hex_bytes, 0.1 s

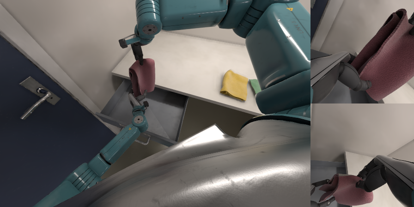R -76 305 428, 0 100 0, -43 0 90, 3, tips 11 30 125, 21 47 124, 3 49 127. L -83 481 395, 41 21 89, 91 0 -42, 38, tips 15 -20 124, 21 -79 126, 4 -67 126. Base. Head -25 58. Camera 1358, 0 85 53, 100 0 0

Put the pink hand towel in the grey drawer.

800800800800800800FFF800800800800800800800800800800800800800800800AFB8007E680080081D8007FF816800800800800800800
